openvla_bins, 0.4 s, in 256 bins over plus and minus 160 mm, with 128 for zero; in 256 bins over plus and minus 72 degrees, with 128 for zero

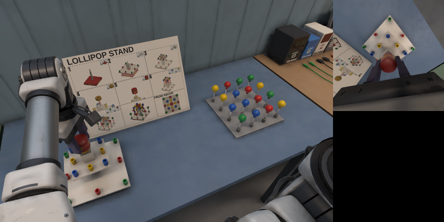R -233 85 565, 1 69 72, -16 71 -68, 39. Base. Camera 636, -2 -70 -72

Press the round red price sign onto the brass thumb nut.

128 128 128 128 128 128 120 128 128 128
